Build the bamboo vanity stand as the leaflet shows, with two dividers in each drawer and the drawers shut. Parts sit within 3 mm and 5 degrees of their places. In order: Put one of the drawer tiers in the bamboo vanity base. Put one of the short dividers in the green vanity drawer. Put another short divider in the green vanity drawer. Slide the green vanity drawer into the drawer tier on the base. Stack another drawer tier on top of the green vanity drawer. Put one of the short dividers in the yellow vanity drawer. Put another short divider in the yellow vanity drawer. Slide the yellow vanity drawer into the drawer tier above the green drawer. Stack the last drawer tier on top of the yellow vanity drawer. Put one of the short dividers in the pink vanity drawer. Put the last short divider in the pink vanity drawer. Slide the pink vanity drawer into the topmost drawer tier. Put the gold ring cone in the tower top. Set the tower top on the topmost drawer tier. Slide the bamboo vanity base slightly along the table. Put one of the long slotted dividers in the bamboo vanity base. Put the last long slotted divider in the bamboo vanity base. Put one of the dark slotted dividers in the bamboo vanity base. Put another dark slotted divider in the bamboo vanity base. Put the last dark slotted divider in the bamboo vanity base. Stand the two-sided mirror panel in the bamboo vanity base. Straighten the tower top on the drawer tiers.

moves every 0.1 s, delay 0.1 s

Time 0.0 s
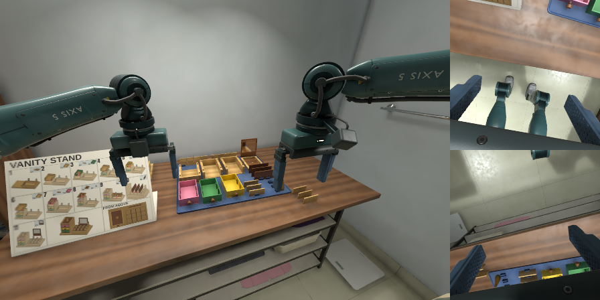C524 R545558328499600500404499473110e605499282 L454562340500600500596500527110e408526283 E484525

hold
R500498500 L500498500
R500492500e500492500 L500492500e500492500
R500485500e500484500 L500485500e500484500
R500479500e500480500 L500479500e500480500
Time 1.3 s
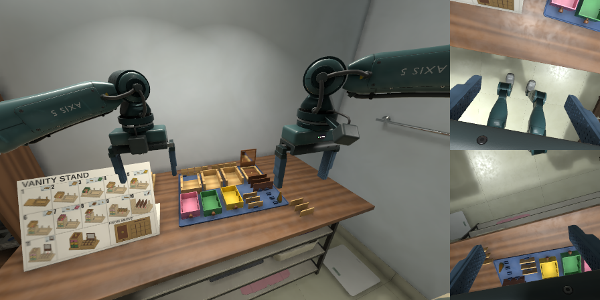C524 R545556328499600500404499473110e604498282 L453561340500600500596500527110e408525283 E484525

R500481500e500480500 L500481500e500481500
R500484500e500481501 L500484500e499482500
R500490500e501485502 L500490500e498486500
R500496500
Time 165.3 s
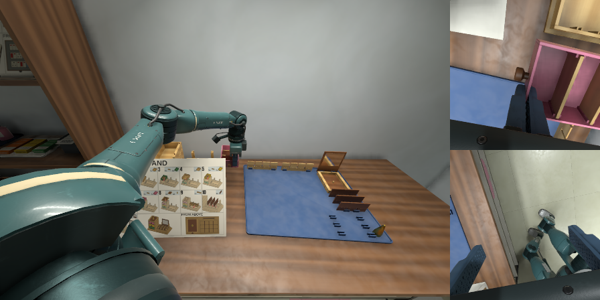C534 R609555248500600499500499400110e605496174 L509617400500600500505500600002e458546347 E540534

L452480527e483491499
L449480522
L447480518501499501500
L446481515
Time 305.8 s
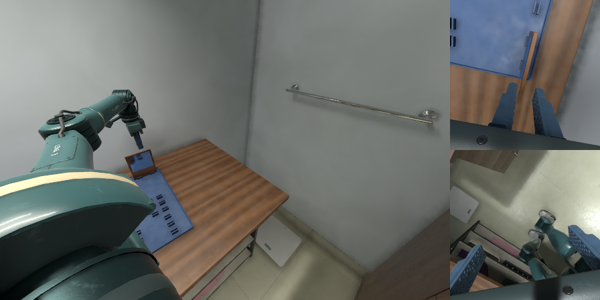C534 R609553248500600499500499400110e605496174 L406602407500600500441500581022e415546332 E540534

R500501500
L501502500
L502505499
L503507499
L502508500
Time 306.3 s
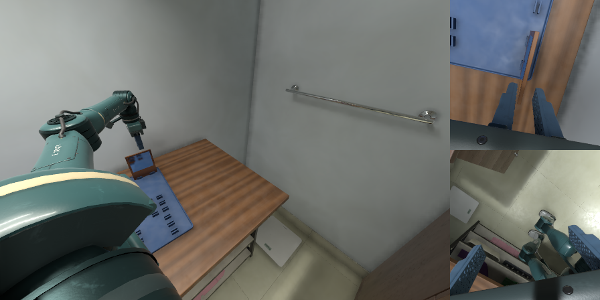C534 R609553248500600499500499400110e605496174 L406603407500600500441500581022e415547332 E540534

L500507500
hold
hold
hold
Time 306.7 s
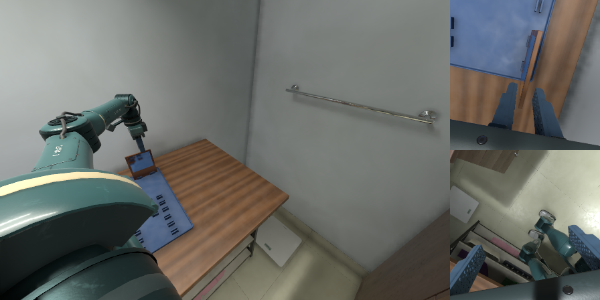C534 R609553248500600499500499400110e605496174 L407605407500600500441500581022e415547332 E540534

hold
hold
L499500500
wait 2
L500506500
L500512500
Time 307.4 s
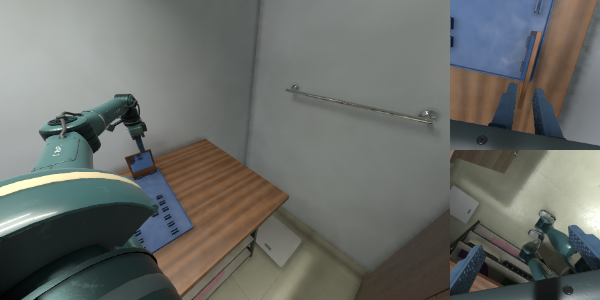C534 R609553248500600499500499400110e605496174 L406605407501600500441500581022e415547332 E540534

L500515500
L500515500
L500513500
L501511500
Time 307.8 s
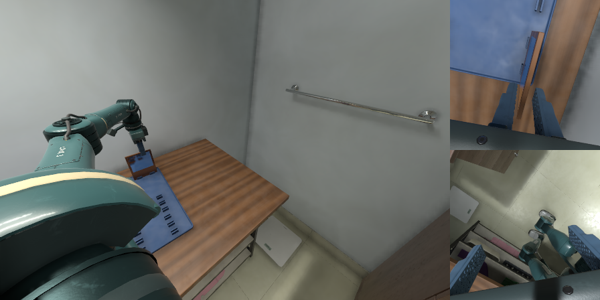C534 R609553248500600499500499400110e605496174 L406612407500600500441500581022e416549333 E540534

L500506500
hold
hold
L500500500500500500478
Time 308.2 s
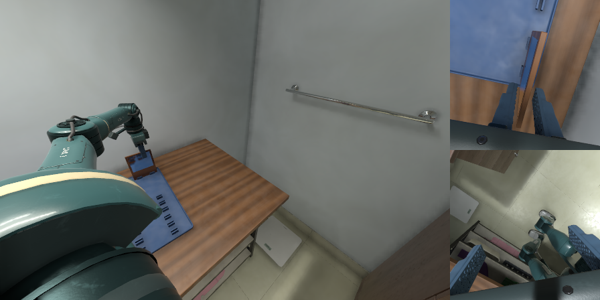C534 R609553248500600499500499400110e605496174 L406614407500600500441500581022e416550333 E540534

hold
hold
hold
hold
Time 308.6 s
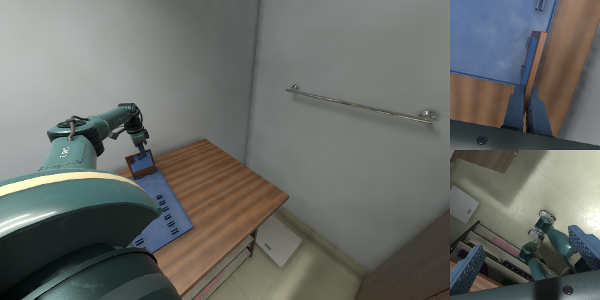C534 R609553248500600499500499400110e605496174 L406614407500600500441500581006e416550333 E540534

hold
L500494500
L500484500
L494472497500501500500
L486463492500502500500
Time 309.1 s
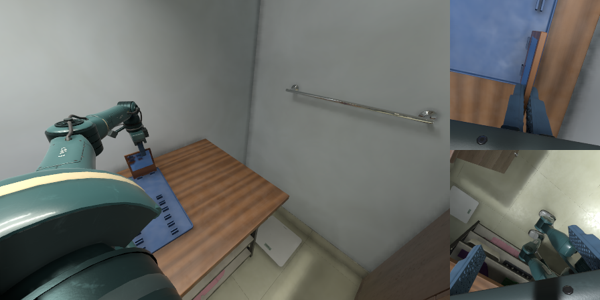C534 R609553248500600499500499400110e605496174 L406609407500600500441500581005e414548332 E540534

L474464486500503500500
L462472479500504500500
L455478475500504500500
L455480475500505500500
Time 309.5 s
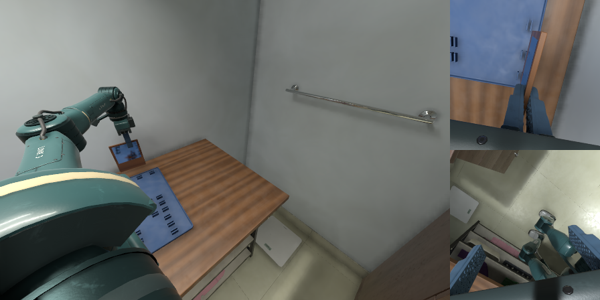C534 R609553248500600499500499400110e605496174 L393595400500600500446500584005e406543324 E540534

L459483477499505500500
L466485481499504500500
L473488485
L481492489500502501500
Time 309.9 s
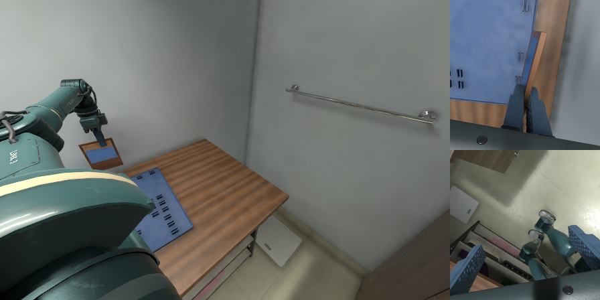C534 R609553248500600499500499400110e605496174 L376588390501600500451501587005e402542321 E540534

L489495494
L496498498
hold
hold
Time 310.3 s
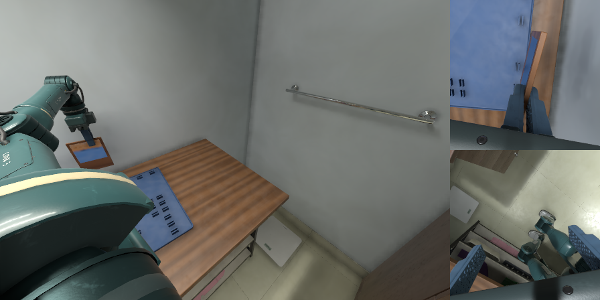C534 R609553248500600499500499400110e605496174 L371586388500600500453500588005e401541320 E540534

B497500500
B488501501
B475503502
L498499498 B462505503
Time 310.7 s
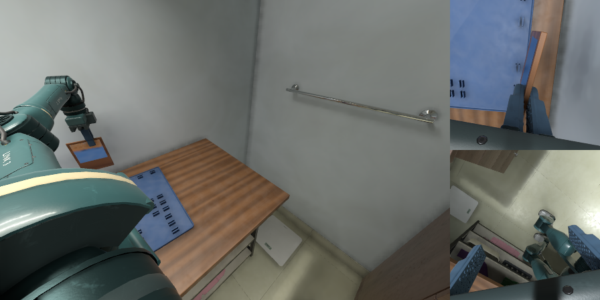C534 R609554248499600499500499400110e603496172 L371586388500600500453500588005e399541318 E540534

B452506504
B445506504
B441506505
B439506505
